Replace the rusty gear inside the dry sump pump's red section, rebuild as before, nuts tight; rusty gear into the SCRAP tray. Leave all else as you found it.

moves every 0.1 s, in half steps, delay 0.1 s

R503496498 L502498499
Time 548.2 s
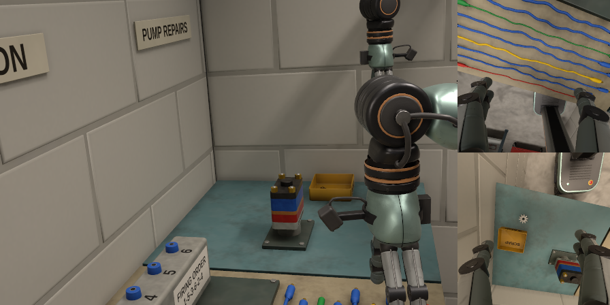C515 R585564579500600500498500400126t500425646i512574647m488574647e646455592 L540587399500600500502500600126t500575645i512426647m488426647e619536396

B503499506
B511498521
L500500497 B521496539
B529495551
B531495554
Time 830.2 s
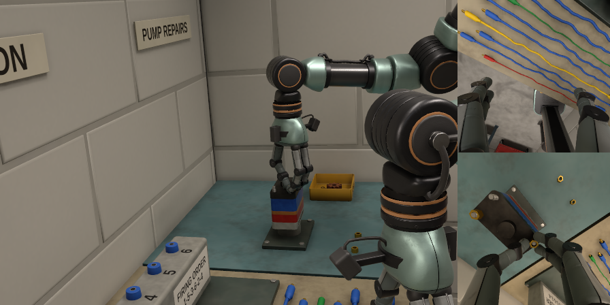C515 R524592530500600500555500416006t500485645i512508647m488508647e604536538 L538587374500600500482500598126t500575645i512426647m488426647e616536388

R502498499500616500500t500507498i500493498m500496498
R503498501500614500500t500510496i500491497m500494497
R503498501500614500500t500511495i500491496m500493496
R504498498500614500500t500511495m500492496
R504496498500614500500
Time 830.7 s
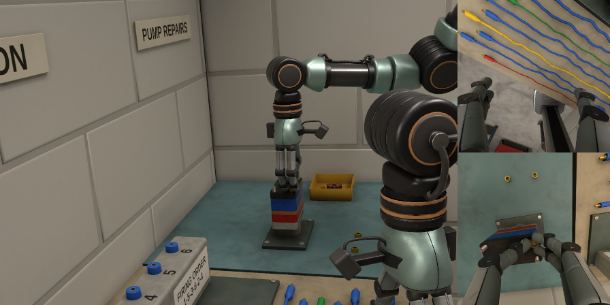C515 R524592530500600500454500411001t500487644i512505646m488506646e604536538 L538587374500600500482500598126t500575645i512426647m488426647e616536388

R504496498500614500500i500493497m500492497
R502496499500614500500
R501496497500616500500t500509497i500494498
R501496497500614500500t500511496i500493497
R502496499500614500500
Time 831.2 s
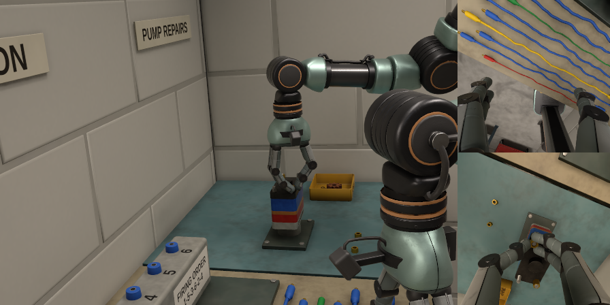C515 R524592530500600500400500498001t500487645i512504646m488506646e604536538 L538587374500600500482500598126t500575645i512426647m488426647e616536388

R502496499500614500500m500491496
R502496499502616499500t500510496i500494498m500492497
R502498499502614499500t500511495i500493497m500491496
R502498499501616502500
R502496499501616502500i500492497
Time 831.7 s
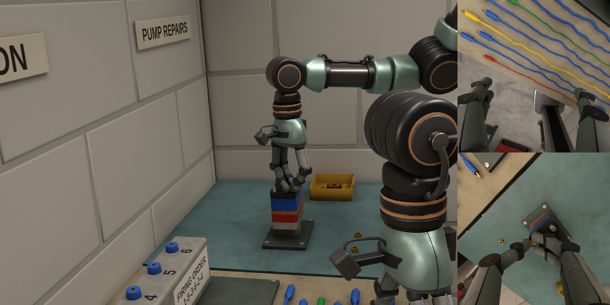C515 R524592530500600500449500586001t500488645i512504646m488506646e604536538 L538587374500600500482500598126t500575645i512426647m488426647e616536388

R502496499500614500500m500490496
R502498499500616500500
R502498499500614500500
R502498499500614500500
R502498499500614500500
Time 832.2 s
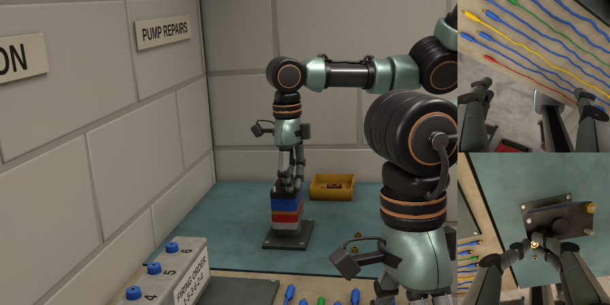C515 R524592530500600500551500586000t500488645i512504646m488506646e604536538 L538587374500600500482500598126t500575645i512426647m488426647e616536388

R502498499500602500500
R502496499500588500500t500510496i500494497m500492496
R502496499500552500500t500509496i500495497
R502498499501518502500t500508497i500496498m500494497
Ri500495498
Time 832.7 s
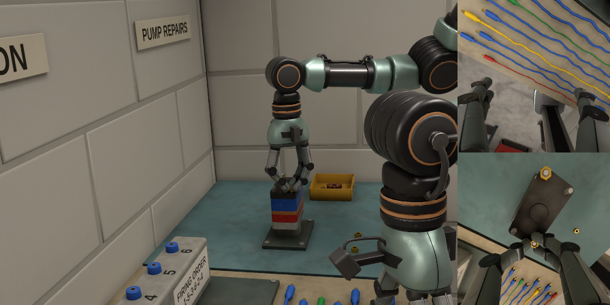C515 R524593530500600500595500530001t500488645i512505646m488506646e604536538 L538587374500600500482500598126t500575645i512426647m488426647e616536388

R504496498m500493497
hold
Rt500506498i500496498m500495498
R502496499500498500500t500502499i500499499m500498499
R504494498500492500500t500499500i500501500m500501500
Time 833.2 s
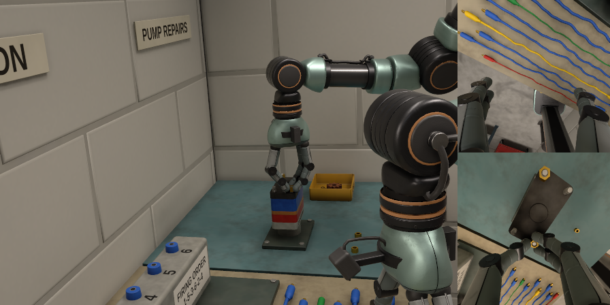C515 R524592530500600500595500530001t500487645i512505646m488507646e604536538 L538587374500600500482500598126t500575645i512426647m488426647e616536388

R504492498500462500500t500498500i500502500m500502500
R502492499500430500500t500497500i500503500m500503500
R501494497500406500500t500496500i500504500m500504500
R503496497500392500500t500496500i500509500m500508500
R504498498500388500500t500499500i500509500m500508500
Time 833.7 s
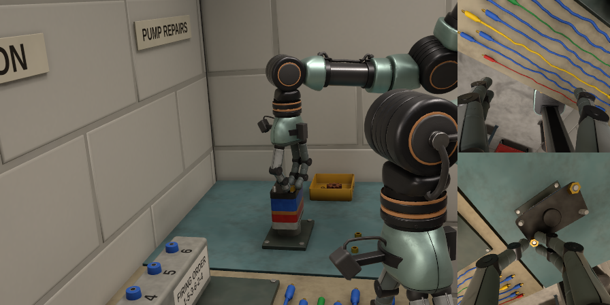C515 R524592530500600500564500576011t500483645i512510647m488511646e604536538 L538587374500600500482500598126t500575645i512426647m488426647e616536388

R503498501500386500500t500501500m500505500
R503498501500386500500i500502500m500501500
R502498499500386500500
R504498498500384500500i500499500
R504498498500386500500
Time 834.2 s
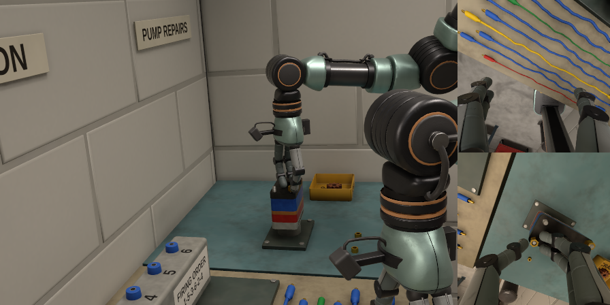C515 R524592530500600500465500594016t500483645i512517647m488516646e604536538 L538587374500600500482500598126t500575645i512426647m488426647e616536388

R504498500500386500500
R503498501500384500500
R503498501500386500500
R503498501500384500500
R503498501500388500500
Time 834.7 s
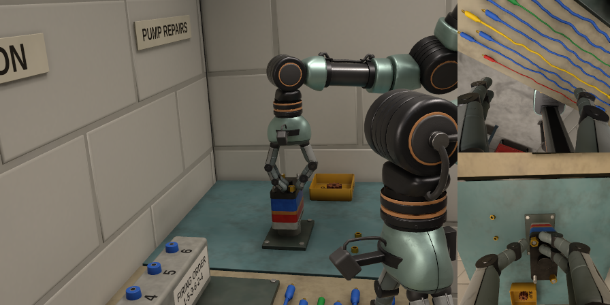C515 R524592530500600500401500514016t500483645i512516647m488516646e604536538 L538587374500600500482500598126t500575645i512426647m488426647e616536388

R502498499500386500500
R502498499500386500500
R502498499500386500500
R503498501500386500500
R503498501500386500500
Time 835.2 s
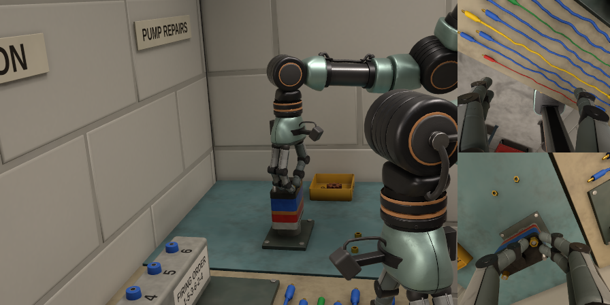C515 R524592530500600500440500420016t500483645i512516647m488516646e604536538 L538587374500600500482500598126t500575645i512426647m488426647e616536388

R502498499500388500500
R502496499500388500500
R502496499500388500500
R500498500500386500500
R501498497500398500500
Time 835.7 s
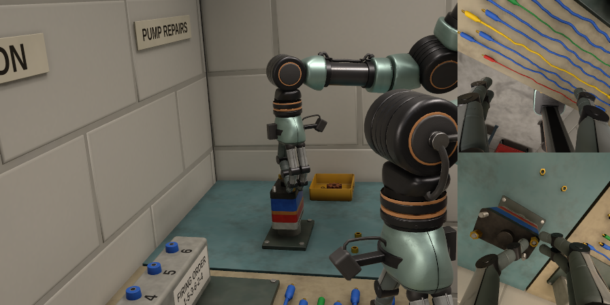C515 R524592530500600500540500408016t500483645i512516647m488516646e604536538 L538587374500600500482500598126t500575645i512426647m488426647e616536388

R501498497500414500500
R502500499500442500500
R502502499500470500500
R502502499501488502500
hold
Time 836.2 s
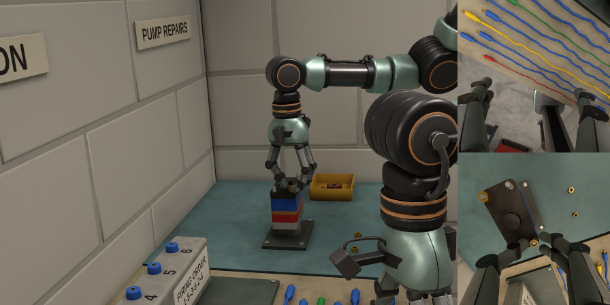C515 R524592530500600500583500444016t500483645i512516647m488516646e603536538 L538587374500600500482500598126t500575645i512426647m488426647e616536388

hold
hold
R502498499500496500500t500505500i500495500m500496500
R502498499500490500500
R502498499500494500500t500505500i500495500m500496500
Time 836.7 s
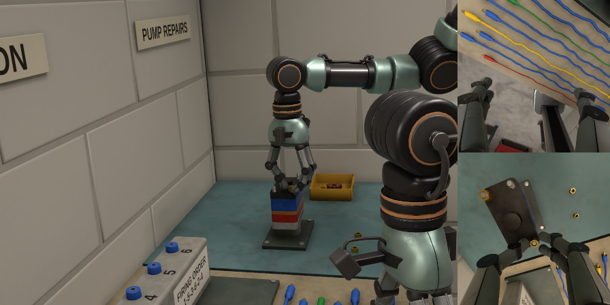C515 R524593530500600500584500446012t500486645i512514647m488514646e604536538 L538587374500600500482500598126t500575645i512426647m488426647e616536388

R504496500500500500500t500499500i500495500m500496500
R504496500500504500500t500499500i500495500m500496500
R504498498500510500500i500495500m500495500
R502498499500538500500i500495500m500495500
R502498499500570500500i500499500m500495500
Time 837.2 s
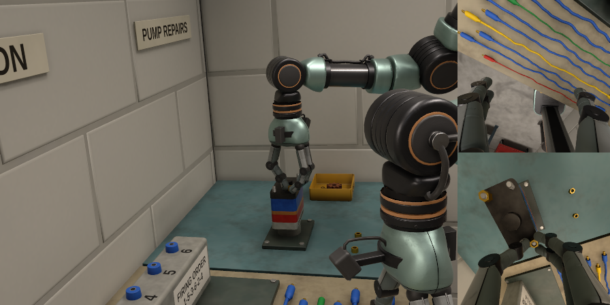C515 R524592530500600500582500442005t500486646i512508647m488508647e604536538 L538587374500600500482500598126t500575645i512426647m488426647e616536388

R502498499500596500500t500504498i500497498m500499499
R502498499500608500500t500509496i500494497m500496497
R503498501500616500500t500513495i500491496m500493496
R502498499500618500500t500513495i500491496m500492496
R504496498500618500500
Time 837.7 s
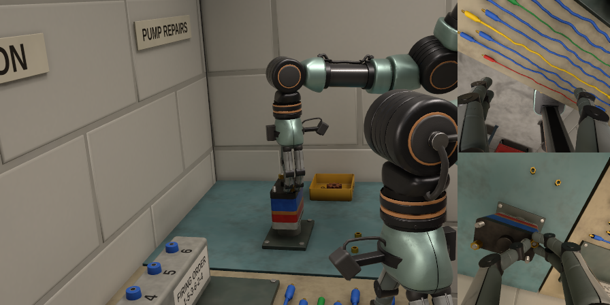C515 R524593531500600500490500401001t500488645i512505646m488507646e604536538 L538587374500600500482500598126t500575645i512426647m488426647e616536388

R503496497500616500500m500492496
R503496497500614500500
R503496497500616500500
R502496499500618500500
R501496497502618499500
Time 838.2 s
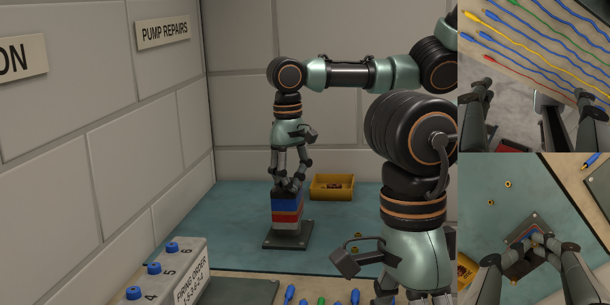C515 R524593530500600499412500452000t500488645i512505646m488506646e604536538 L538587374500600500482500598126t500575645i512426647m488426647e616536388

R501496497503616501500
R501496497501614502500
R502496499500616500500
R502496499500618500500
R502496499501616502500
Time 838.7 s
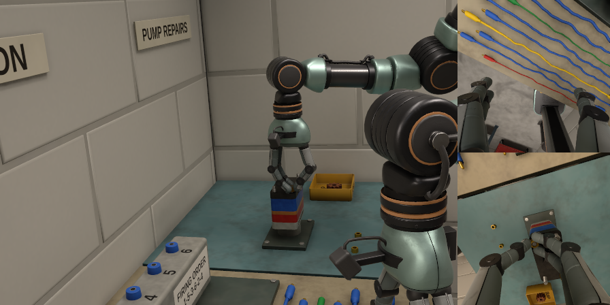C515 R524593530501600500423500564000t500488645i512505646m488506646e604536538 L538587374500600500482500598126t500575645i512426647m488426647e616536388

R502496499501616502500
R502496499500616500500
R502496499500616500500
R502496499500614500500
R502496499500616500500
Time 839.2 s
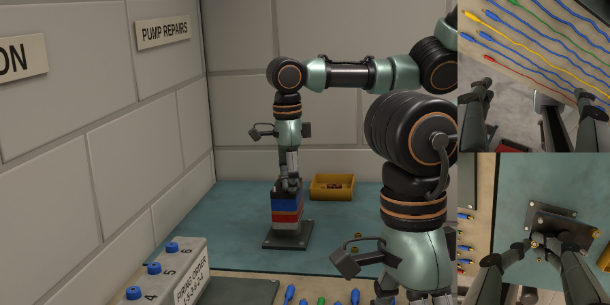C515 R524593530500600500509500600000t500488645i512505646m488507646e604536538 L538587374500600500482500598126t500575645i512426647m488426647e616536388

R502496499500618500500
R502496499500614500500
R503496501500604500500
R503498501500588500500t500509496i500494497m500493497
R504498498502552499500t500508497i500496498m500494498
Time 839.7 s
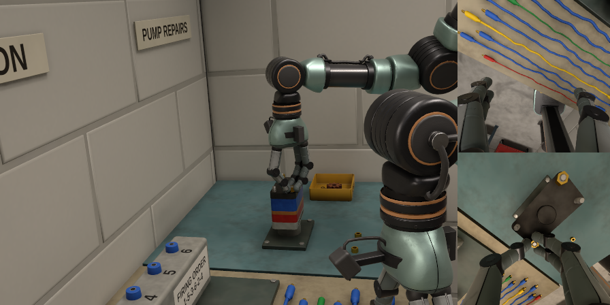C515 R524593530500600499590500544000t500488645i512505646m488507646e604536538 L538587374500600500482500598126t500575645i512426647m488426647e616536388

R504498498502520499500
R504498498500504500500i500495498
hold
Rt500506498i500496499m500495498
R504496498500498500500t500502499i500499499m500498499
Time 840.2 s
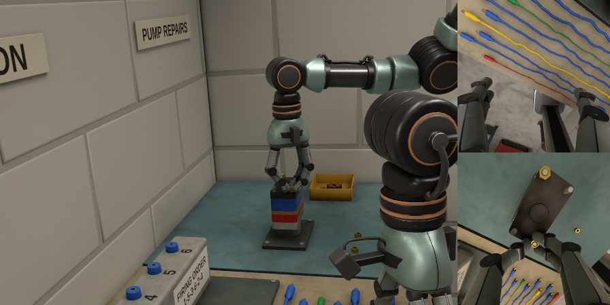C515 R524593530500600500595500530001t500488645i512506646m488507646e604536538 L538587374500600500482500598126t500575645i512426647m488426647e616536388

R504494498500492500500t500499500i500501500m500501500
R504492498500462500500t500498500i500502500m500502500
R504490498500430500500t500497500i500503500m500504500
R504492498500406500500t500496500i500504500m500505500
R502496499500392500500t500495499i500508499m500507500
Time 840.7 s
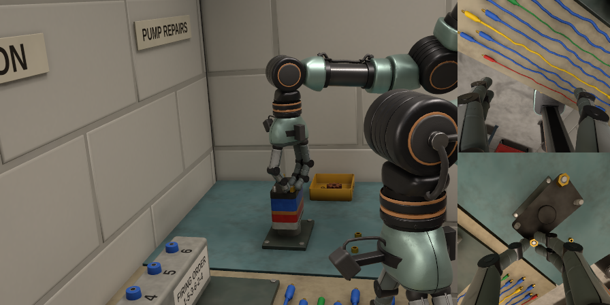C515 R524592530500600500579500561008t500485646i512509647m488510646e604536538 L538587374500600500482500598126t500575645i512426647m488426647e616536388

R502498499500386500500t500498500
R502498499500388500500t500501500i500505500
R502498499500384500500
R502498499498386501500t500501500
R504496498498388501500
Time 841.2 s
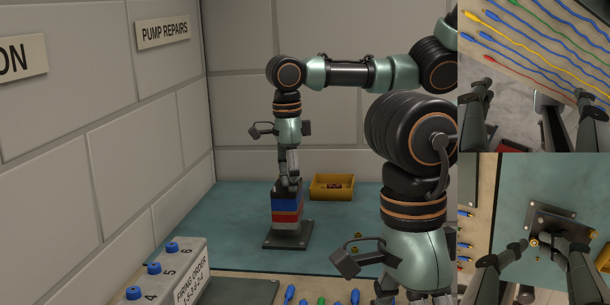C515 R524592530500600500475500597016t500483645i512516646m488516646e604536538 L538587374500600500482500598126t500575645i512426647m488426647e616536388

R504496500500386500500
R503498501500386500500
R502498499500384500500
R502498499500384500500
R503498501500386500500
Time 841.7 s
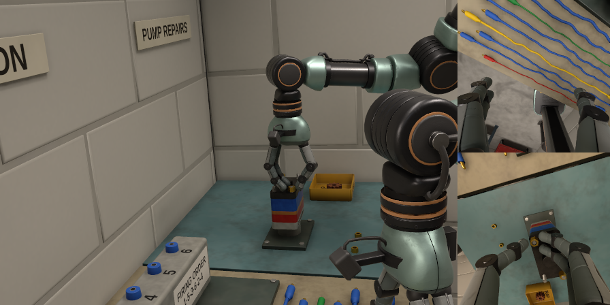C515 R524592530500600500406500535016t500483645i512516646m488516646e604536538 L538587374500600500482500598126t500575645i512426647m488426647e616536388

R503498501500386500500
R503498501500384500500
R502498499500386500500
R502498499500386500500
R502498499500384500500
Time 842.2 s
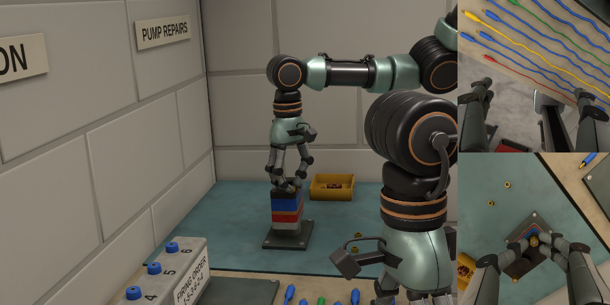C515 R524592530500600500424500435016t500483645i512516646m488516646e604536538 L538587374500600500482500598126t500575645i512426647m488426647e616536388

R502498499500386500500
R502496499500386500500
R502496499500384500500
R503498501500386500500
R502498499500390500500
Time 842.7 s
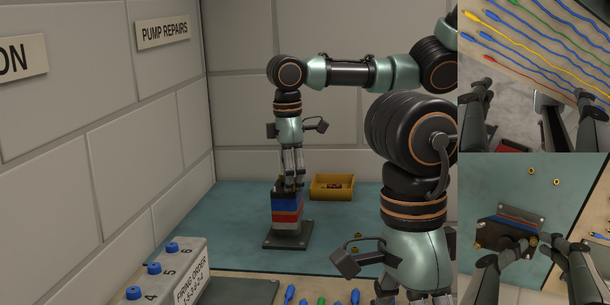C515 R524592530500600500519500402016t500483645i512516646m488516646e604536538 L538587374500600500482500598126t500575645i512426647m488426647e616536388

R502498499500396500500
R502498499500412500500
R502502499500444500500
R502504499500470500500
R502502499500488500500
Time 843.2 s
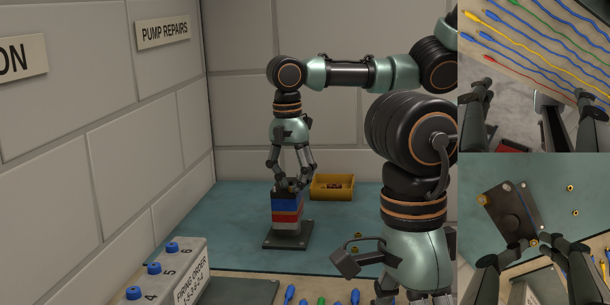C515 R524592530500600500581500442016t500483645i512516646m488516646e604536538 L538587374500600500482500598126t500575645i512426647m488426647e616536388

hold
R502498499500500500500
hold
Rt500504500i500497500m500497500
Rt500505500i500496500m500496500
Ri500496500m500496500
R502498499500502500500t500499500i500496500m500496500
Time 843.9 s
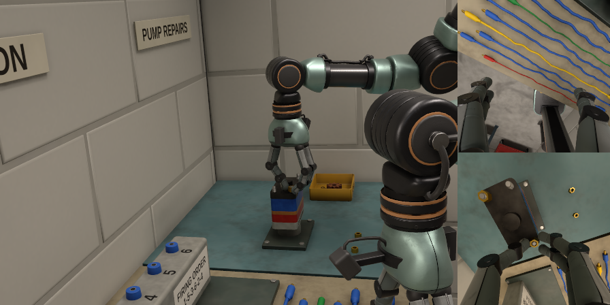C515 R524593530500600500583500444011t500486645i512514646m488514646e604536538 L538587374500600500482500598126t500575645i512426647m488426647e616536388

R504498498500504500500t500499500i500496500m500496500
Ri500496500m500496500
R503498501500508500500i500496500m500496500
R503498501500538500500i500495500m500495500
R503498501500572500500t500501500i500499500m500498500
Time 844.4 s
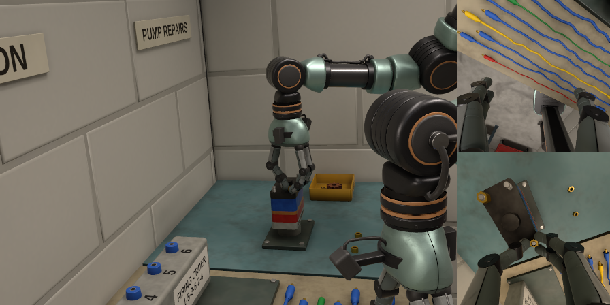C515 R524593530500600500579500438006t500485646i512509647m488508647e604536538 L538587374500600500482500598126t500575645i512426647m488426647e616536388

R502498499500594500500t500505498i500497498m500498498
R502498499500608500500t500510496i500495497m500495497
R502498499500612500500t500512495i500493496m500492496
R504498498500614500500i500493497
R504496498500614500500t500509496i500494498m500494497
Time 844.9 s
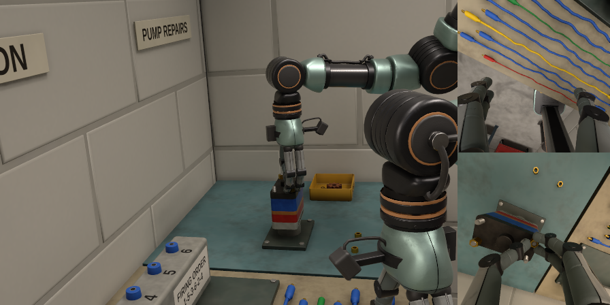C515 R524593530500600500507500400002t500488645i512506646m488507646e604536538 L538587374500600500482500598126t500575645i512426647m488426647e616536388

R504496498500616500500t500507497i500496499m500495498
R503498497502614499500t500508497m500494498
R503498497502614499500t500509496i500495498m500493497
R503496497501616502500t500508497i500496498m500494498
R502496499501614502500t500509496i500495498m500493497
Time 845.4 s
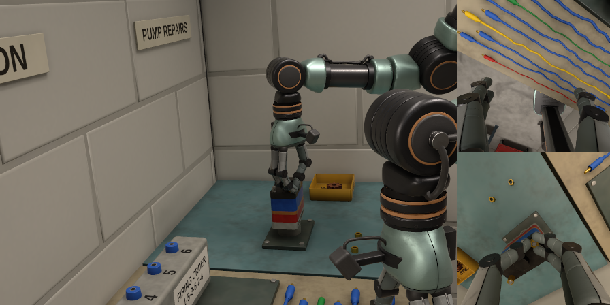C515 R524593530501600500416501446001t500488645i512506646m488506646e604536538 L538587374500600500482500598126t500575645i512426647m488426647e616536388

R502496499500614500500t500510495i500494497m500492496
R501496497500616500500t500509496i500495498m500493497
R501496497501614502500t500510496m500492497
R502496499501614502500t500511495i500494497m500492496
R502496499500614500500m500491496
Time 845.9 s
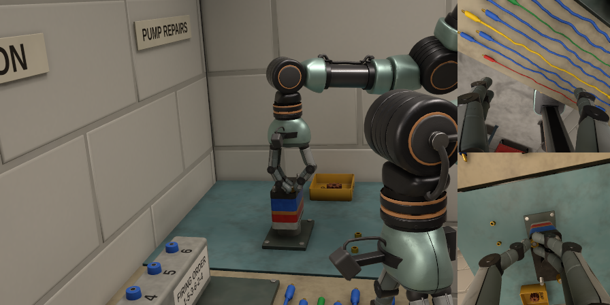C515 R524593530500600500412500548001t500488645i512506646m488506646e604536538 L538587374500600500482500598126t500575645i512426647m488426647e616536388

R502496499500614500500
R502496499500616500500t500510496i500495498m500493497
R502496499501614502500t500511495i500494497m500492496
R502496499501616502500
R502496499500614500500
